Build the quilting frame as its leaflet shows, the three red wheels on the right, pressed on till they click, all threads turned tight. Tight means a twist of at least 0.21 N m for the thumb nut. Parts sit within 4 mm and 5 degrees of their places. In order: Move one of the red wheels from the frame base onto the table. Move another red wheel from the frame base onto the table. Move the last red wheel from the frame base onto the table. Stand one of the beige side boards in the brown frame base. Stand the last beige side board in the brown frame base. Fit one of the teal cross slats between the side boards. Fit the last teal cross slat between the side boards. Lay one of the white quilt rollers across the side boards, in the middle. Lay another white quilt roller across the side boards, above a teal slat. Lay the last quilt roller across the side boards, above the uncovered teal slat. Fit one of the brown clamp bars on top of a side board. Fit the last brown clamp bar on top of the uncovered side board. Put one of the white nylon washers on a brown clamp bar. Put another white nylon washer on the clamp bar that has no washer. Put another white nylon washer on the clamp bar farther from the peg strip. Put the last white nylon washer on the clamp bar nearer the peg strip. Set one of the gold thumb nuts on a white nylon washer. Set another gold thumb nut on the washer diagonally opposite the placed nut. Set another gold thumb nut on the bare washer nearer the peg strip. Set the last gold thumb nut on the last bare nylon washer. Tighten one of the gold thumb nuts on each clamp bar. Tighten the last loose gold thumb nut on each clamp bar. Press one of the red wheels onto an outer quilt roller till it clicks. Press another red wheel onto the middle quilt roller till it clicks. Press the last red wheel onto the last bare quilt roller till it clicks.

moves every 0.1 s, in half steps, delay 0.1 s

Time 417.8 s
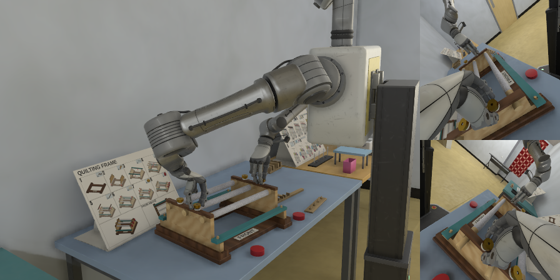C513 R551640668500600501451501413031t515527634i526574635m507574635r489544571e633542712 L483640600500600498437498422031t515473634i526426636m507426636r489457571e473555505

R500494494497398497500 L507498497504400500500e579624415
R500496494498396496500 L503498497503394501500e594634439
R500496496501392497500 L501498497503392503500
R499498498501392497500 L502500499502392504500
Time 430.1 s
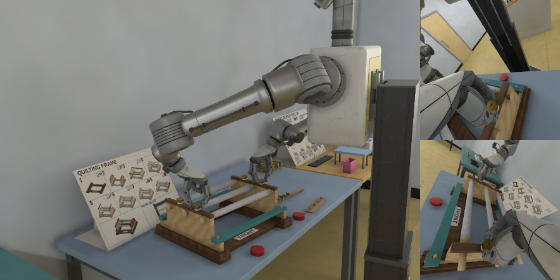C513 R551640667502600499404501471019t516533634i525569635m506567635r489547560e653561702 L484640600500600501401500489020t515469634i526433635m507432635r489454560e473557521

R501498497503608503500t500512497 L502496499498608501500t501488497
R499498498505608502500t500512497 L500496500498608501500t501488497i499505499
R499498498504606500500t500512497 L499498498498606501500t501488497e517486577
R498498496504590498500t500512497 L501498497498590501500t501488497
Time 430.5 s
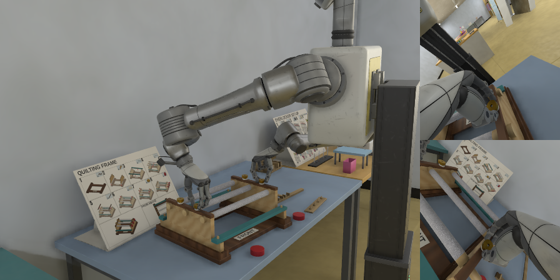C513 R551640667500600498416501554020t516532634i525569635m506567635r489547560e660591678 L484640600501600501426500568020t515469634i526433635m507432636r489454560e476556539

R498498496504570498500t500512497m500498500 L502498499498570501500t501488497
R498498496504542498500t500512497 L502498499498542501500t501488497
Rt500513497 Lt501488497
Rt500513497 Lt501488497
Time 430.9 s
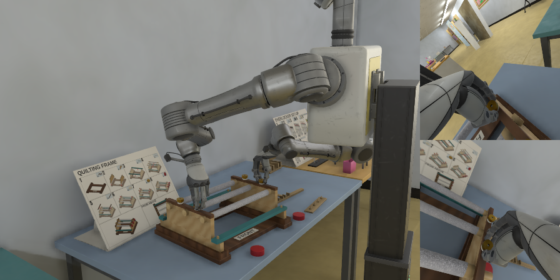C513 R551640667499600499445501584020t516532634i525569635m506567635r489547560e652607660 L484640600501600500461500592020t515469634i525433636m507432636r489454560e477553547

Rt500513497 Lt501488497
Rt500510497i500496499 Lt501491498i500505499m499505498
Rt500504499i500498500m500499500 Lt500496499i500502499m500502499
Rt500499500i500501500m500501500 Lt500501500i500499500m501500500
R499500498502498499500 L501498497501498502500m500499500
R499500498502494499500i500501500m500501500 L501498497501494502500t500501500i499499500m500499500
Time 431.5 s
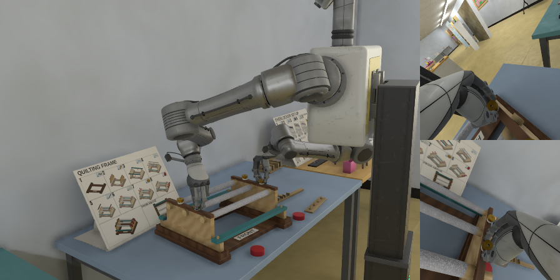C513 R551640667500600499446500584021t515531635i526569635m506567635r489547560e651607660 L484640600501600500461500592022t515470634i526433635m507432636r489454560e477553548

R501498497500476500500t500500499i500502500m500502500 L501498497500478500500i500499500m500499500
R501498497500454500500t500498500i500503500m500503500 L501498497500454500500t500502500i500497500m500497500
R502498499501428502500t499496500i500504500m500504500e545424587 L502498499500426500500t499504500i500495500m500496500
R502498499500406500500i500502500 L502500499500406500500m500496500r500501501e489510453
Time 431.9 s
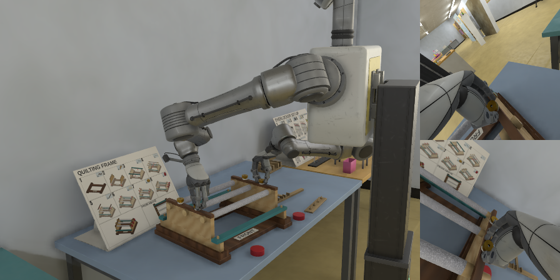C513 R551640667500600500432500573025t515529634i526571635m506570635r489547560e655603665 L484640600500600500446500584025t515471634i526431636m507430636r489454560e477554546

R502496499498394501500m500503500r500499503 L499500498502396499500t500501500i500497500r500502505
R501496497496392502500t500500499r500497507 L498498496502394499500t500499500r500502508
R501496497496392502500r500497507 L500498494502392499500r500501508e488510408
R501494497496394502500t500501500i500501500r500498506 L500498496502394499500r500501506
